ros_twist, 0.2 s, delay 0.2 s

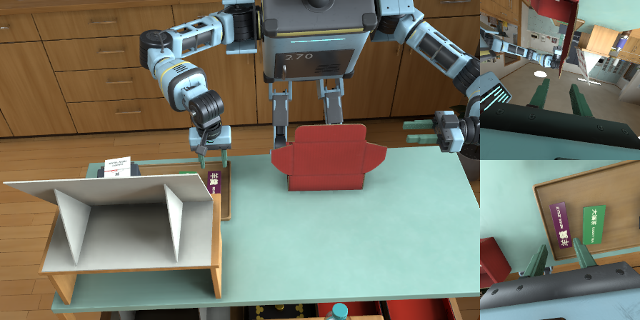R 569 -337 115, 0 -1 -100, 1 -100 1, 51. L 601 191 226, -4 -100 1, 100 -4 -1, 40. Base. Camera 1599 -212 1184, -70 -3 -72, 1 100 -6

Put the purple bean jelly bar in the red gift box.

right_twist: {linear: {x: 0.002, y: -0.001, z: -0.001}, angular: {x: 0.00, y: 0.01, z: -0.01}}
right_gripper: {position: 0.051}
left_twist: {linear: {x: 0.000, y: 0.000, z: 0.000}, angular: {x: 0.00, y: 0.00, z: 0.00}}
left_gripper: {position: 0.040}
cmd_vel: {linear: {x: 0.000, y: 0.000}, angular: {z: 0.00}}
